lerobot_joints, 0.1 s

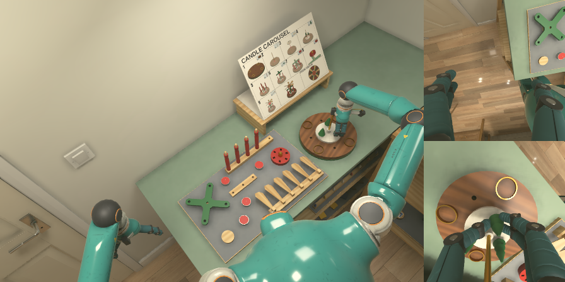R joints 99 84 -108 81 113 -70 -139, 470 -477 77, -5 3 -100, -85 53 6, 13, tips 0 -14 145, 12 16 147, -12 17 147. L joints 115 117 -76 121 -61 108 -58, 270 418 314, 1 1 -100, 0 -100 -1, 126, tips 0 75 145, 12 -74 147, -12 -74 147. Torso joints 477. Base. Camera -161 193 1286, 56 -11 -82, -38 -92 -14
{"right_j1.pos": 99.0, "right_j2.pos": 84.2, "right_j3.pos": -108.4, "right_j4.pos": 80.6, "right_j5.pos": 113.1, "right_j6.pos": -70.1, "right_j7.pos": -139.3, "right_grip.pos": 10, "right_thumb_x.pos": 0.0, "right_thumb_y.pos": -13.5, "right_thumb_z.pos": 145.1, "right_index_x.pos": 11.5, "right_index_y.pos": 16.0, "right_index_z.pos": 147.3, "right_middle_x.pos": -11.5, "right_middle_y.pos": 16.7, "right_middle_z.pos": 147.1, "left_j1.pos": 115.2, "left_j2.pos": 117.3, "left_j3.pos": -76.1, "left_j4.pos": 120.7, "left_j5.pos": -61.0, "left_j6.pos": 108.2, "left_j7.pos": -57.7, "left_grip.pos": 100, "left_thumb_x.pos": 0.0, "left_thumb_y.pos": 75.1, "left_thumb_z.pos": 145.4, "left_index_x.pos": 11.5, "left_index_y.pos": -74.0, "left_index_z.pos": 146.6, "left_middle_x.pos": -11.5, "left_middle_y.pos": -74.0, "left_middle_z.pos": 146.6, "t1.pos": 477.0, "forward.pos": 0.0, "left.pos": 0.0, "turn_left.pos": 0.0}

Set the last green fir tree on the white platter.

{"right_j1.pos": 98.2, "right_j2.pos": 83.9, "right_j3.pos": -108.3, "right_j4.pos": 80.5, "right_j5.pos": 113.0, "right_j6.pos": -69.3, "right_j7.pos": -139.3, "right_grip.pos": 0, "right_thumb_x.pos": 0.0, "right_thumb_y.pos": -5.1, "right_thumb_z.pos": 141.8, "right_index_x.pos": 11.5, "right_index_y.pos": 9.5, "right_index_z.pos": 145.1, "right_middle_x.pos": -11.5, "right_middle_y.pos": 10.8, "right_middle_z.pos": 145.2, "left_j1.pos": 115.2, "left_j2.pos": 117.3, "left_j3.pos": -76.1, "left_j4.pos": 120.7, "left_j5.pos": -60.9, "left_j6.pos": 108.3, "left_j7.pos": -57.7, "left_grip.pos": 100, "left_thumb_x.pos": 0.0, "left_thumb_y.pos": 75.1, "left_thumb_z.pos": 145.4, "left_index_x.pos": 11.5, "left_index_y.pos": -74.0, "left_index_z.pos": 146.6, "left_middle_x.pos": -11.5, "left_middle_y.pos": -74.0, "left_middle_z.pos": 146.6, "t1.pos": 477.0, "forward.pos": 0.1, "left.pos": 0.1, "turn_left.pos": 0.0}
